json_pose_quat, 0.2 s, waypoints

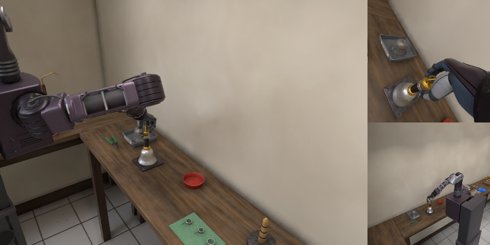R 494 -68 159, -1 0 -100, 95 30 -1, 33, tips 13 16 105, 20 62 106, 5 62 105, -8 34 55, -18 33 48. Base. Camera -146 -967 768, 62 64 -46, 72 -69 1
{"arm": {"position": [0.494, -0.068, 0.159], "rotation": [0.001, -0.590, -0.807, 0.004], "gripper": 0.033, "thumb": [0.013, 0.016, 0.105], "index": [0.020, 0.062, 0.106], "middle": [0.005, 0.062, 0.105], "ring": [-0.008, 0.034, 0.055], "little": [-0.018, 0.033, 0.048]}, "base": [0.000, 0.000, 0.000]}

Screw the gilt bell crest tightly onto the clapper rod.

{"arm": {"position": [0.496, -0.069, 0.159], "rotation": [0.002, -0.413, -0.911, 0.002], "little": [-0.018, 0.033, 0.049]}}
